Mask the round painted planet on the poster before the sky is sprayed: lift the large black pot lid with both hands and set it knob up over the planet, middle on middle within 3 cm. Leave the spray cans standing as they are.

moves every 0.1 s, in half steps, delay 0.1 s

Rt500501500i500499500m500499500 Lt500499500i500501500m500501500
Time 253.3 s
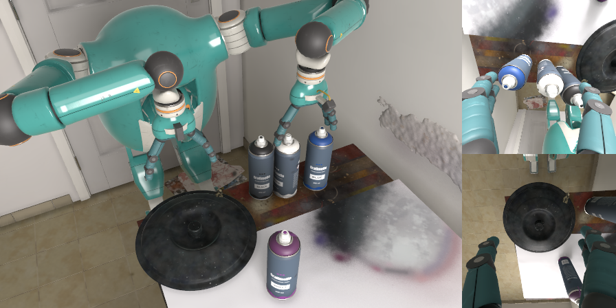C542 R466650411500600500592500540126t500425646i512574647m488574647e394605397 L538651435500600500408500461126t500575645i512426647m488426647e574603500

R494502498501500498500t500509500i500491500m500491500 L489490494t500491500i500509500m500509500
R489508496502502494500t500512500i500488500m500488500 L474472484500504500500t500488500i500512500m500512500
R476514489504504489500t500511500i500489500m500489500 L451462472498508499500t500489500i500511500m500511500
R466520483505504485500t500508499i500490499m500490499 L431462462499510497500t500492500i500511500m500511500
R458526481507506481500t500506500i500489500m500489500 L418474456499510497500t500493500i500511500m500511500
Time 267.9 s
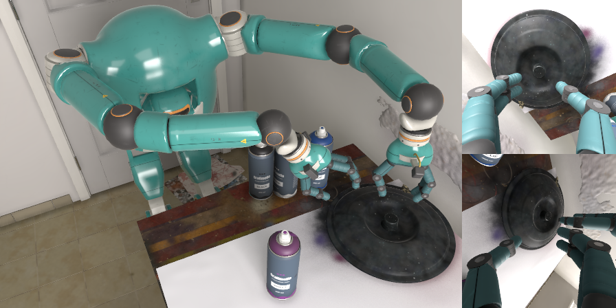C542 R553666401564576500576436499057t500463645i512537647m488536647e442623411 L589672402502600491402504519055t500536645i512465646m488465647e568618479

hold
hold
hold
hold
hold
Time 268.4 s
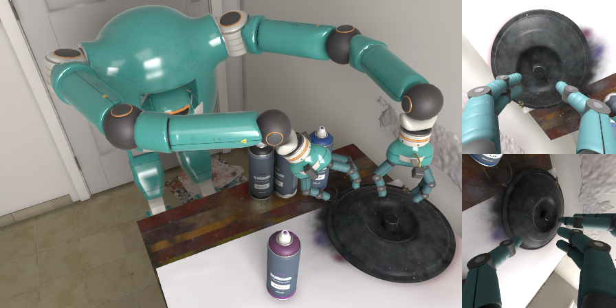C542 R553666401564576500576436499057t500463645i512537647m488536647e442623411 L589672402502600491402504519055t500536645i512465646m488465647e568618479

done
